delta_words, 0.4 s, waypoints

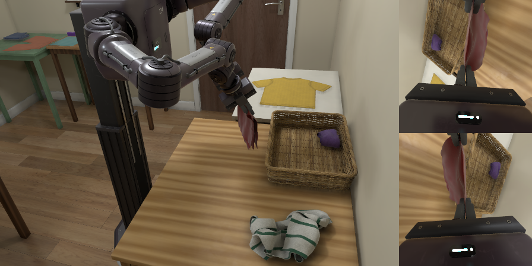R 132 565 983, 46 87 20, 87 -48 13, 3. L 114 564 1107, 49 87 -6, -87 48 -13, 3. Base. Camera 820, -4 54 84, 100 8 0

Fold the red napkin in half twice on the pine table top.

R left 4 down 13 near 19 tipaway 1 cw 8 tipleft 6 open 3 L right 12 down 12 near 23 tipaway 1 cw 8 tipleft 5 close 2 B500500500
